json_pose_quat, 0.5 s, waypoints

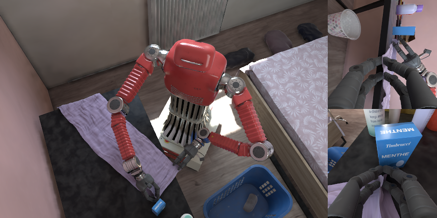R 720 90 768, 27 69 -68, 93 -37 0, 0, tips 19 -4 149, 18 8 149, -18 5 148, -18 -12 148. L 508 122 744, 92 -31 -24, 23 -8 97, 0, tips 19 6 147, 18 -4 147, -18 -2 147, -18 7 147. Camera 992 244 2355, -43 -19 -88, -43 90 2
{"right": {"position": [0.720, 0.090, 0.768], "rotation": [0.227, -0.759, -0.511, -0.333], "gripper": 0.000, "thumb": [0.019, -0.004, 0.149], "index": [0.018, 0.008, 0.149], "middle": [-0.018, 0.005, 0.148], "ring": [-0.018, -0.012, 0.148]}, "left": {"position": [0.508, 0.122, 0.744], "rotation": [0.500, 0.641, 0.458, 0.359], "gripper": 0.000, "thumb": [0.019, 0.006, 0.147], "index": [0.018, -0.004, 0.147], "middle": [-0.018, -0.002, 0.147], "ring": [-0.018, 0.007, 0.147]}}

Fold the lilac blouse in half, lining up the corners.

{"right": {"position": [0.721, 0.089, 0.763], "rotation": [0.225, -0.760, -0.512, -0.332], "thumb": [0.019, 0.025, 0.130], "index": [0.018, -0.034, 0.120], "middle": [-0.018, -0.032, 0.121], "ring": [-0.018, 0.028, 0.123]}, "left": {"position": [0.508, 0.122, 0.743], "rotation": [0.500, 0.641, 0.459, 0.359], "thumb": [0.019, -0.022, 0.130], "index": [0.018, 0.034, 0.120], "middle": [-0.018, 0.033, 0.120], "ring": [-0.018, -0.031, 0.121]}}
